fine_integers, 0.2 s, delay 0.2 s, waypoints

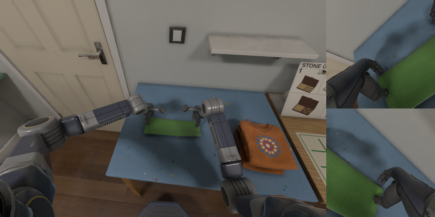R 558 -163 827, -14 1 -99, 99 -2 -14, 40, tips 15 19 124, 23 74 125, 7 74 125, -10 40 66, -22 39 60. L 568 96 827, -9 1 -100, -99 13 10, 51, tips 15 -14 124, 24 -80 125, 6 -79 126, -10 -41 66, -22 -39 60. Base. Camera 111 3 1462, 64 2 -77, 4 -100 0
55790,-16256,82742,-21741,-21230,1427,3982,1475,1941,12420,2349,7417,12515,652,7429,12533,-975,4002,6577,-2168,3915,5993,56825,9567,82736,20309,-23115,-1121,5088,1481,-1374,12437,2380,-7981,12543,595,-7943,12568,-1015,-4058,6596,-2158,-3863,5952,0,0,0

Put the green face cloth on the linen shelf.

55881,-16262,82370,-21712,-21358,1319,3993,1491,1903,12420,2346,7424,12512,647,7460,12531,-978,3994,6574,-2154,3924,5995,56849,9556,82373,20320,-23125,-1104,5099,1488,-1359,12437,2376,-7989,12541,591,-7949,12564,-1033,-4072,6431,-2090,-3863,5949,7,-14,-3
